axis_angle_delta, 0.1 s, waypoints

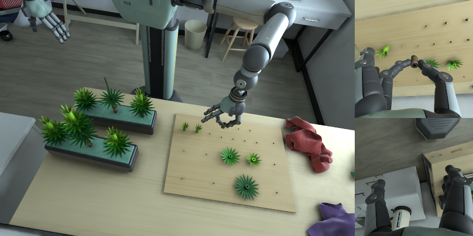R 371 -318 252, 0 0 -100, 0 100 0, 126, tips 0 -75 145, 23 74 147, 0 74 147, -23 74 147. L 451 514 115, 15 0 -99, 3 100 0, 11, tips 0 16 144, 23 -87 141, 0 -12 146, -23 -87 141. Base. Camera 941 412 805, -54 -11 -84, -31 95 8

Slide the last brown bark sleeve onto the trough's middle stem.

right position: 0.0 0.0 0.0; rotation: -0.11 0.94 -0.32 0.2; thumb: 0.0 0.0 0.0; index: 0.0 0.0 0.0; middle: 0.0 0.0 0.0; ring: 0.0 0.0 0.0
left position: -0.6 -8.4 4.6; rotation: -0.60 0.80 -0.05 0.2; gripper: 0.0; thumb: 0.0 -0.7 -0.3; index: 0.0 0.3 0.2; middle: 0.0 1.2 -0.5; ring: 0.0 0.3 0.2
base: 0.0 0.0 0.0
